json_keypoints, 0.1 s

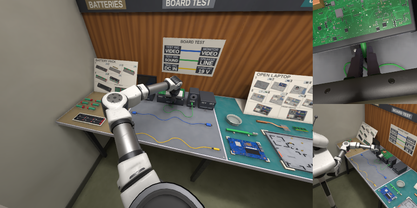R 896 29 55, 40 -1 -92, -2 -100 0, 9. Base. Camera 253 19 557, 74 17 -65, 22 -98 0
{"arm": {"points": [847.5, 30.1, 164.6, 895.9, 43.5, 54.6, 895.2, 14.5, 54.6]}, "base": [0.0, 0.0, 0.000]}

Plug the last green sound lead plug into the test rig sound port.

{"arm": {"points": [846.6, 30.0, 165.7, 894.8, 50.4, 55.6, 893.9, 7.3, 55.7]}, "base": [0.1, 0.0, 0.000]}
